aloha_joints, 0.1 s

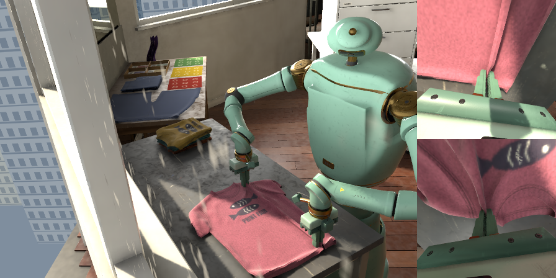R joints 74 42 -89 110 98 -98 9, 429 -174 815, 0 1 -100, 100 0 0, 4. L joints 59 50 -71 113 97 -108 3, 420 232 815, 0 0 -100, -100 1 0, 6. Torso joints 300. Base. Camera 1080 864 1676, -39 -80 -47, -88 47 -8
[1.030, 0.878, -1.232, 1.976, 1.696, -1.878, 0.047, 0.05, 1.296, 0.740, -1.553, 1.916, 1.706, -1.705, 0.151, 0.03, 0.300, 0.000, 0.000, 0.000]

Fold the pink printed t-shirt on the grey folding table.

[1.056, 0.888, -1.233, 1.998, 1.732, -1.902, 0.070, 0.07, 1.323, 0.747, -1.551, 1.937, 1.740, -1.726, 0.169, 0.01, 0.300, 0.000, 0.000, 0.000]
